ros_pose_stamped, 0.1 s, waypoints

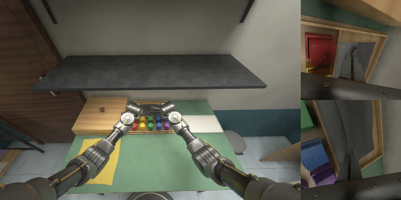R 668 -95 827, 54 2 -84, 84 2 54, 3. L 663 95 827, 54 1 -84, 84 1 54, 4. Base. Head 0 46. Camera 131 0 1515, 70 0 -72, 0 -100 0
right_pose: {position: {x: 0.6677, y: -0.0953, z: 0.8272}, orientation: {x: 0.671, y: 0.686, z: 0.203, w: 0.196}}
right_gripper: {position: 0.0025}
left_pose: {position: {x: 0.6627, y: 0.0951, z: 0.8272}, orientation: {x: 0.673, y: 0.684, z: 0.202, w: 0.196}}
left_gripper: {position: 0.0036}
base: {forward: 0.0000, left: 0.0000, turn_left: 0.000}
head: {pan: 0.001, tilt: 0.800}

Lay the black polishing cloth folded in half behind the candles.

right_pose: {position: {x: 0.6689, y: -0.0952, z: 0.8305}, orientation: {x: 0.672, y: 0.687, z: 0.201, w: 0.193}}
right_gripper: {position: 0.0185}
left_pose: {position: {x: 0.6644, y: 0.0950, z: 0.8285}, orientation: {x: 0.674, y: 0.685, z: 0.199, w: 0.193}}
left_gripper: {position: 0.0185}
base: {forward: 0.0002, left: 0.0000, turn_left: 0.001}
head: {pan: 0.000, tilt: 0.814}
